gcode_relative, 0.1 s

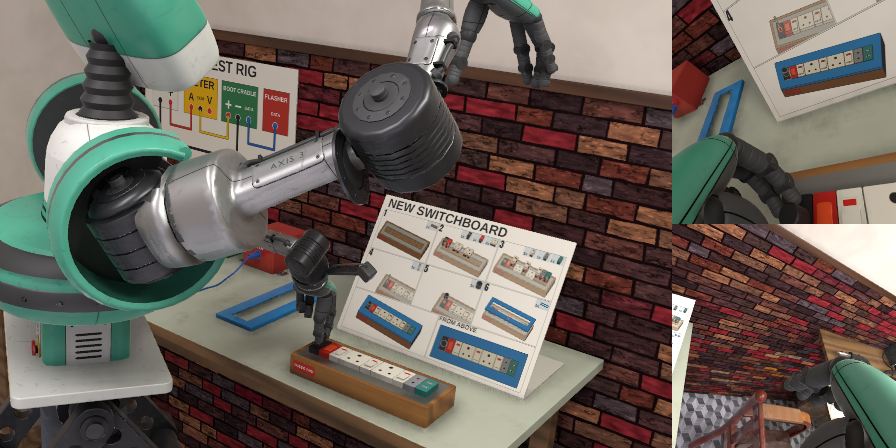R 475 -148 606, 0 0 -100, 100 0 0, 96, tips 15 -12 123, 21 106 124, 4 106 125, -13 107 122, -28 104 102. L 418 233 72, -1 1 -100, -54 -84 0, 14, tips 15 -32 124, 24 -61 125, 6 -59 125, -10 -41 64, -21 -39 58. Base. Camera -129 -1068 744, 38 87 -31, 92 -38 6

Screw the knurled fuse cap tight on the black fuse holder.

T2 G91 G1 X0.2 Y-0.3 Z0.0 A-0.2 B-0.1 C-10.8 S0.2
T2 M100 (ring) 0.0 0.0 -1.4
T2 M100 (little) 0.3 0.0 -1.5
